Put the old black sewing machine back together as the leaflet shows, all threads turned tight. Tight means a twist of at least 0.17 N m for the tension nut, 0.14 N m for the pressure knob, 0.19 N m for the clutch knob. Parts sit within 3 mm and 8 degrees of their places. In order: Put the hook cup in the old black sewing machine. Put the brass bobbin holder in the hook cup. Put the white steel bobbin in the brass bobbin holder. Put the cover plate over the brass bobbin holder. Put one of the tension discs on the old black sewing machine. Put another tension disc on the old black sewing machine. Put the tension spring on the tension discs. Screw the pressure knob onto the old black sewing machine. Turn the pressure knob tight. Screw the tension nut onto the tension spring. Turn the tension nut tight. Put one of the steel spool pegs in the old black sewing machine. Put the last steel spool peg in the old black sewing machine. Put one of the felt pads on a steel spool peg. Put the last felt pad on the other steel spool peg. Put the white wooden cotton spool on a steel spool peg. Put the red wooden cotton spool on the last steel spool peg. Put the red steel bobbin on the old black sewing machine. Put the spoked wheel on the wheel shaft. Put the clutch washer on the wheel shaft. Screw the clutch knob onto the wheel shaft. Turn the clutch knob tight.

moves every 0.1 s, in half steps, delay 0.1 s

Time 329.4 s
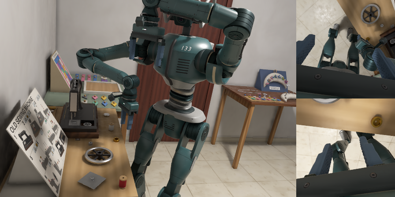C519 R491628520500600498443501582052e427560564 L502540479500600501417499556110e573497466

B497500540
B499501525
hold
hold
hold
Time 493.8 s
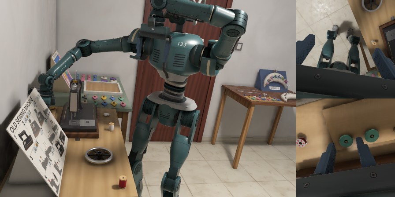C519 R379652564501600500477500597039e412556619 L506540505500600500412500547110e581496500

hold
hold
hold
R500510500
R502522501
R502522501
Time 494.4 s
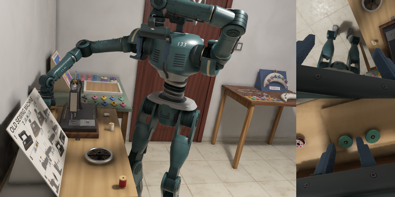C519 R380654564501600500477500597039e412557618 L506540505500600501412500547110e581496500

R500516500
R500508500
hold
hold
R498500501500500500476
hold
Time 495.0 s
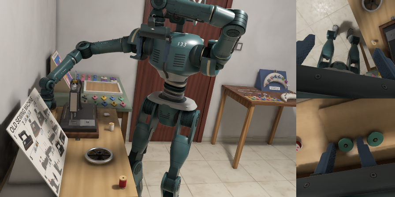C519 R380657564501600500477500597039e413559617 L506540505500600501412500547110e581496500

R500500500
hold
hold
hold
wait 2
R498482499
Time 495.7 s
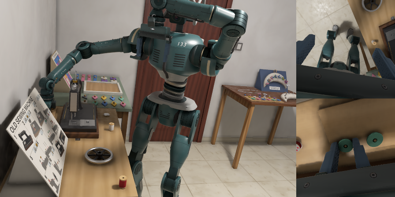C519 R380657564501600500477500597027e413559617 L506540505500600501412500547110e581496500

R494460500
R491436503
R491420510
R499408516
R510404522
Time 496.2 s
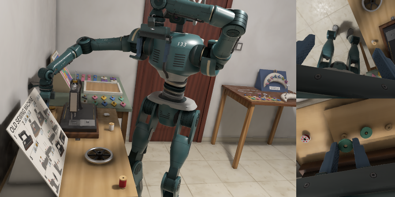C519 R378641566501600500477500597027e412553623 L506540505500600501412500547110e581496500

R520404523
R528404525
R534406525
R541410525
R545412524
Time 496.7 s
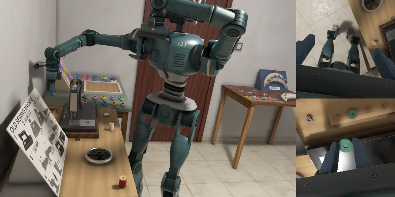C519 R385615572500600500477501597027e414543639 L506540505500600501412500547110e581496500

R549410523
R552412522
R552414522
R554422523
R556434521
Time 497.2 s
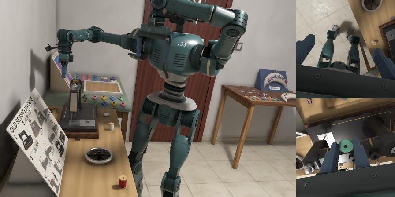C519 R398591579500600499477501597027e419539651 L506540505500600501412500547110e581496500

R555456517e509502519
R548478513e508504515
R535496509e505504510
R524506505
R514508502
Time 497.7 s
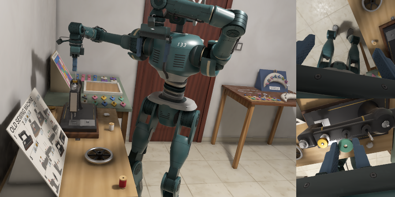C519 R410583583500600500477500597027e422539656 L506540505500600501412500547110e581496500

R506506500
hold
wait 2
R500502500
R500506500
R500510500
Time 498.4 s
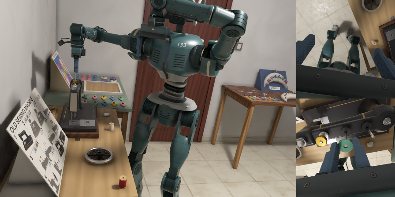C519 R411584583501600500477500597027e422539657 L506540505500600500412500547110e581496500

R498512499
R498512499
R500510500
R500510500
R500510500
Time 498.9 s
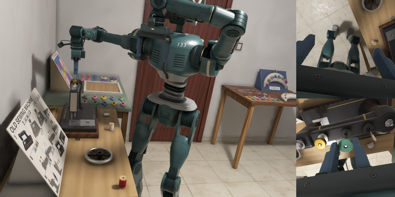C519 R411587583501600500477500597027e422539657 L506540505500600501412500547110e581496500

R500510500
R500512500
R500512500
R500510500
R500510500
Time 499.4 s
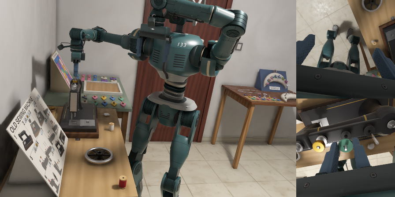C519 R411590583501600500477500597027e422539658 L506540505500600501412500547110e581496500

R500510500
R500510500
R500510500
R500512500
R500512500
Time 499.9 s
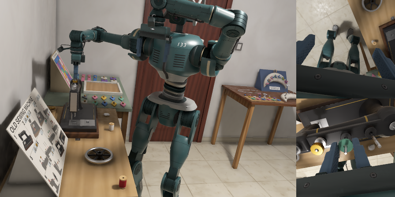C519 R411593583501600500477500597027e422539658 L506540505500600501412500547110e581496500

R500510500
R500510500
R500510500
R500512500
R500512500
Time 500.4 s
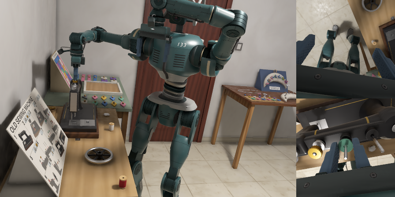C519 R411596583501600500477500597027e423539658 L506540505500600501412500547110e581496500

R500510500
R500510500
R500510500
R500508500
hold
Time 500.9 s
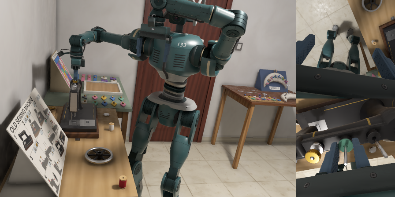C519 R411599583501600500477500597027e422539658 L506540505500600501412500547110e581496500

hold
hold
R500500500500500500510
R500498500500500500506
R502484501
R498470499
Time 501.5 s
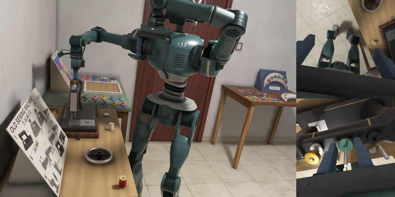C519 R411599583501600500477500597036e422539658 L506540505500600501412500547110e581496500

R485472495
R467486492
R448512486
R433534480
R428552474500500500503
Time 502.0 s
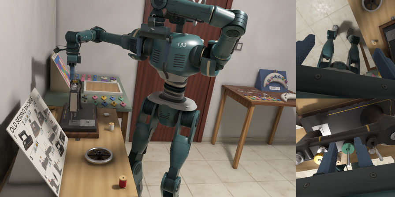C519 R404596581501600500477501597033e421539655 L507540505500600500412500547110e581496500

R430564470500500500504
R435572472
R440578478499500502500e481512452
R446584486e482510455
R452590492e486512456
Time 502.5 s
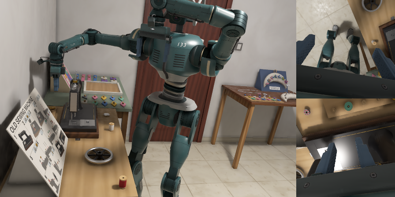C519 R386613574502600500477500597037e415542642 L506540505500600500412500547110e581496500

R459594498
R465594504499500502503
R474592509
R483588509
R493572508499500502500
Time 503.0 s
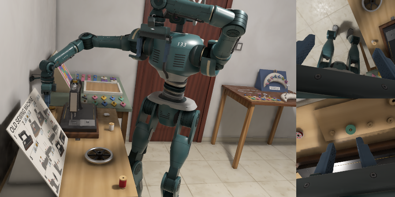C519 R376638574501600500477500597040e412548630 L506540505500600500412500547110e581496500

R502554509
R506534508
R507522504
R506512502
R503506503
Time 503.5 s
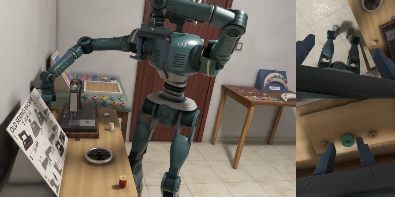C519 R376651576501600500477500597040e412553626 L506540505500600500412500547110e581496500

R501502502
hold
hold
R501512502
R501522504
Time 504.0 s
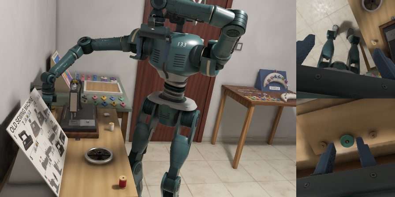C519 R377653576501600500477500597040e412553627 L506540505500600501412500547110e581496500

R501522504
R499514502
R500508500
hold
hold
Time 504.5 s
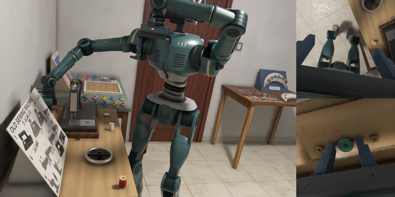C519 R377657577501600500477500597040e413555625 L506540505500600501412500547110e581496500

R500500500502500501476
hold
hold
hold
hold
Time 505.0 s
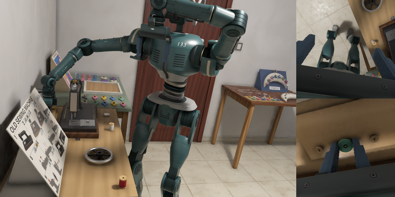C519 R377657577501600501477499597027e413555625 L506540505500600501412500547110e581496500

hold
R496482499
R494460500
R490438505
R488424513
R497410518
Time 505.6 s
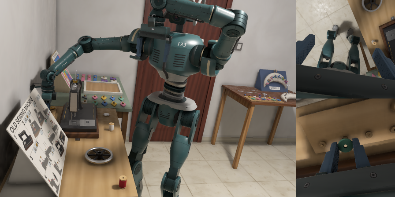C519 R375647578500600501477500597027e412552628 L506540505500600501412500547110e581496500

R509404524
R519400527
R525402528
R532404526
R536406526
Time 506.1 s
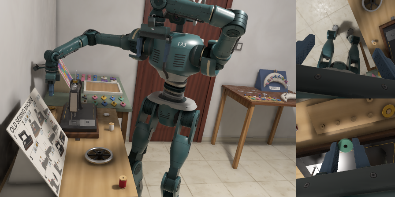C519 R379621584500600500477500597027e416543644 L506540505500600501412500547110e581496500

R543408524
R549412523
R554412521
R557416519e522500536
R559422520e519506533
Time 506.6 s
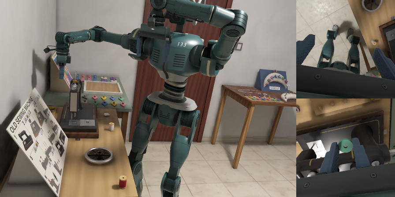C519 R391596590500600500477500597027e423538658 L506540505500600501412500547110e581496500

R559432520
R555456517
R550480513
R538496507
R524504505
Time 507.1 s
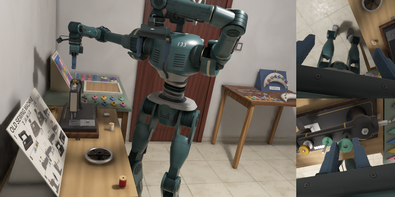C519 R405583595500600501477499597027e428539666 L506540505500600501412500547110e581496500

R512508502
R506506500
hold
hold
hold
R500504500
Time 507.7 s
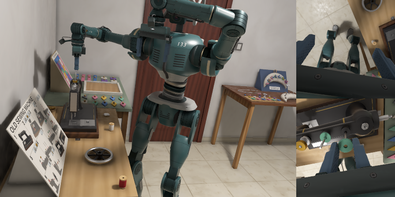C519 R408584595500600501477499597027e429539667 L506540505500600501412500547110e581496500

R500508500
R500510500
R500510500
R500510500
R500510500
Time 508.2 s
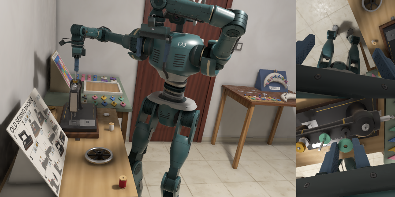C519 R408586595500600501477499597027e430539667 L506540505500600501412500547110e581496500

R500512500
R500512500
R500510500
R500510500
R500510500
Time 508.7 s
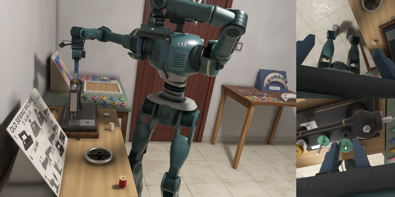C519 R408589595500600501477500597027e430538668 L506540505500600501412500547110e581496500

R500510500
R500512500
R500512500
R500510500
R500510500
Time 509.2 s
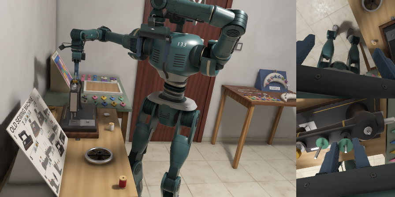C519 R408592595500600501477499597027e430538668 L506540505500600501412500547110e581496500

R500510500
R500510500
R500512500
R500512500
R500510500
